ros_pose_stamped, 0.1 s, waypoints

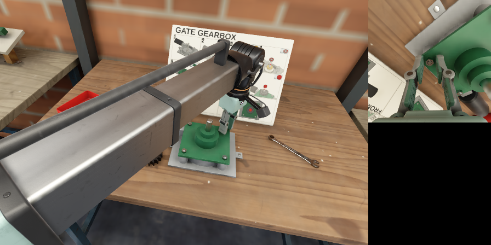R 854 11 65, 0 0 -100, -100 9 0, 21. Base. Camera 384 -172 512, 59 44 -68, 64 -76 6
pose: {position: {x: 0.8539, y: 0.0107, z: 0.0646}, orientation: {x: 0.675, y: -0.738, z: -0.001, w: 0.001}}
gripper: {position: 0.0214}
base: {forward: 0.0000, left: 0.0000, turn_left: 0.000}

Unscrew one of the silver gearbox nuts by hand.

pose: {position: {x: 0.8540, y: 0.0103, z: 0.0646}, orientation: {x: 0.337, y: -0.942, z: -0.001, w: 0.000}}
gripper: {position: 0.0005}
base: {forward: -0.0002, left: 0.0003, turn_left: 0.000}
